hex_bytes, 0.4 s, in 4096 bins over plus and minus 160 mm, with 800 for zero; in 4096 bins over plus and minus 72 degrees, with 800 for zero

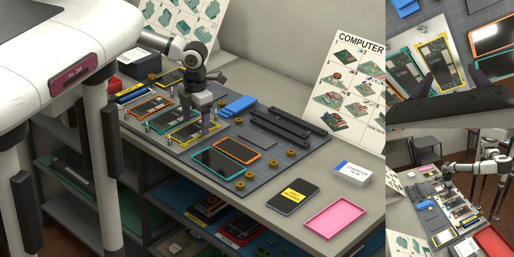R -6 1018 1605, 1 100 -2, 58 -2 -81, 83. Base. Camera 1929, -1 54 84, 100 2 0

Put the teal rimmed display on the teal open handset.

7C69798027B67E89DF3F5800800800
